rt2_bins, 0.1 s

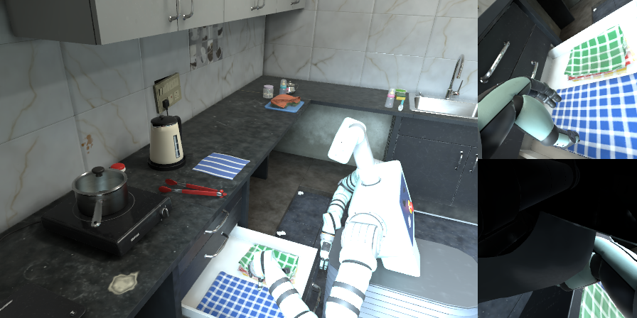R 263 -50 513, 0 0 -100, 1 100 0, 0, tips 12 35 104, 18 42 105, 4 41 105. L 457 268 642, 0 0 -100, -66 75 0, 52, tips 13 -7 104, 18 -72 106, 3 -71 106. Base. Camera 154 1144 1597, 36 -82 -45, -91 -41 2

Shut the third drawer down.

0 128 128 128 128 128 128 255 128 128 128 128 128 128 128 128 128 128 128 128 128 128 128 88 128 128 128 128 128 128 128 128 128 128 128 128
